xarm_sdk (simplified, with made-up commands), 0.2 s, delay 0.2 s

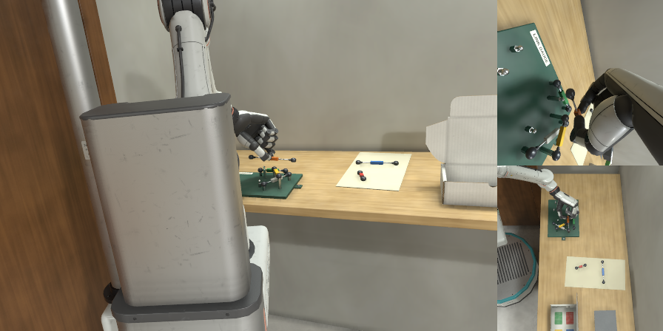R 580 -123 87, -22 -62 -75, 96 -26 -7, 0, tips 25 52 154, 27 80 157, 9 64 89, -14 61 80, -31 59 73. Camera -706 -171 496, 94 10 -31, 7 -99 -11
arm.set_servo_cartesian([579.8, -123.0, 87.0, -174.4, 40.7, 78.7])
arm.set_gripper_position(0)
arm.move_thumb(24.6, 52.5, 154.3)
arm.move_index(26.6, 80.0, 156.6)
arm.move_middle(8.8, 64.3, 88.9)
arm.move_ring(-14.3, 61.1, 79.6)
arm.move_little(-31.3, 59.1, 72.5)

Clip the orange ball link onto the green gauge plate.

arm.set_servo_cartesian([580.5, -35.9, 65.0, -180.6, 44.8, 51.1])
arm.move_thumb(26.4, 65.0, 148.8)
arm.move_index(28.5, 67.8, 150.1)
arm.move_middle(8.8, 64.3, 89.5)
arm.move_ring(-14.5, 61.5, 79.3)
arm.move_little(-30.4, 58.4, 72.4)
